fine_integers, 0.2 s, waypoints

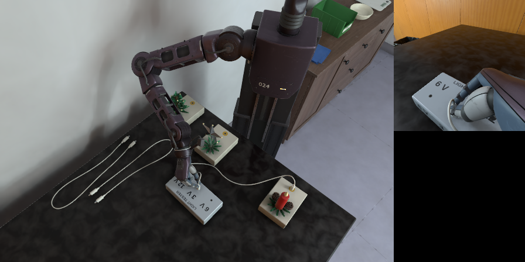R 410 -180 1075, 7 60 -79, 97 -22 -8, 0, tips 13 33 105, 14 46 106, 6 38 53, -9 36 47, -18 35 43. Base. Camera 856 -52 2071, -55 -16 -82, -28 96 0
40995,-18009,107486,-20563,-16034,-6215,0,1331,3267,10490,1378,4642,10568,554,3810,5284,-864,3628,4682,-1817,3467,4287,0,0,0

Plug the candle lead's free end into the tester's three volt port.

40960,-17950,107746,-20551,-16047,-6272,0,1437,5041,9802,1675,3040,9884,554,3787,5309,-874,3651,4644,-1750,3337,4405,4,12,-2
